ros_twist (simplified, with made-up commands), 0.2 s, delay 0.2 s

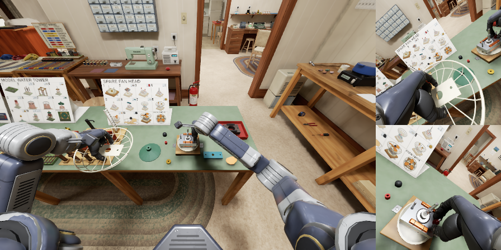R 545 -41 86, 0 7 -100, 100 1 0, 14, tips 15 31 124, 23 58 125, 6 61 125, -10 43 56, -22 42 51. L 383 309 194, 0 -6 -100, -100 0 0, 33, tips 15 -14 124, 16 -79 125, 6 -45 63, -10 -42 56, -22 -42 51. Base. Head 0 45. Camera 106 -7 609, 71 0 -70, 0 -100 0

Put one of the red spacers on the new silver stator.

right_twist: {linear: {x: 0.000, y: 0.001, z: 0.133}, angular: {x: 0.14, y: -0.01, z: 0.13}}
right_gripper: {position: 0.026}
right_thumb: {thumb_x: 0.000, thumb_y: 0.000, thumb_z: 0.000}
right_index: {index_x: 0.000, index_y: 0.000, index_z: 0.000}
right_middle: {middle_x: 0.000, middle_y: 0.000, middle_z: 0.000}
right_ring: {ring_x: 0.000, ring_y: -0.004, ring_z: 0.015}
right_little: {little_x: 0.002, little_y: -0.002, little_z: 0.014}
left_twist: {linear: {x: 0.000, y: 0.000, z: 0.000}, angular: {x: 0.00, y: 0.00, z: 0.00}}
left_gripper: {position: 0.018}
left_thumb: {thumb_x: 0.000, thumb_y: 0.000, thumb_z: 0.000}
left_index: {index_x: 0.000, index_y: 0.000, index_z: 0.000}
left_middle: {middle_x: 0.000, middle_y: 0.000, middle_z: 0.000}
left_ring: {ring_x: 0.000, ring_y: 0.000, ring_z: 0.000}
left_little: {little_x: 0.000, little_y: 0.000, little_z: 0.000}
cmd_vel: {linear: {x: 0.000, y: 0.000}, angular: {z: 0.00}}
head: {pan: 0.00, tilt: 0.00}
